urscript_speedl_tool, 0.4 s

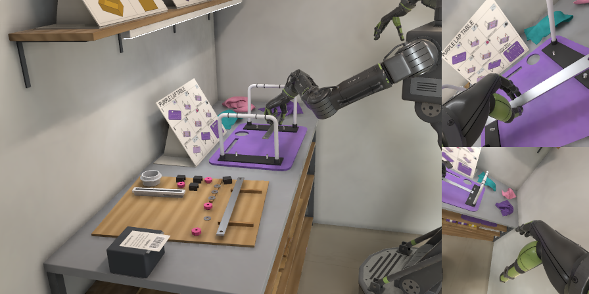R 737 327 2081, 2 100 -1, -77 2 64, 96, tips 15 -12 123, 21 106 124, 4 106 125, -13 107 122, -28 104 102. L 208 632 1878, 1 100 1, 95 0 -31, 18, tips 14 -29 124, 24 -62 126, 6 -63 125, -10 -43 56, -22 -42 51. Base. Camera 742, -2 36 93, 100 5 0

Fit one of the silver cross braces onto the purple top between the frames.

speedl(in_tool([0.006, -0.005, 0.012, 0.00, 0.03, -0.05]), a=5) # right
rq_move(0) # right
set_thumb([0.000, 0.000, 0.000]) # right
set_index([0.000, 0.000, 0.000]) # right
set_middle([0.000, 0.000, 0.000]) # right
set_ring([0.000, 0.000, 0.000]) # right
set_little([0.000, 0.000, 0.000]) # right
speedl(in_tool([0.002, 0.000, 0.122, 0.00, 0.00, 0.00]), a=5) # left
rq_move(245) # left
set_thumb([0.000, 0.000, 0.000]) # left
set_index([0.000, 0.000, 0.000]) # left
set_middle([0.000, 0.000, 0.000]) # left
set_ring([0.000, 0.000, 0.000]) # left
set_little([0.000, 0.000, 0.000]) # left
set_base([0.000, 0.000, 0.000])
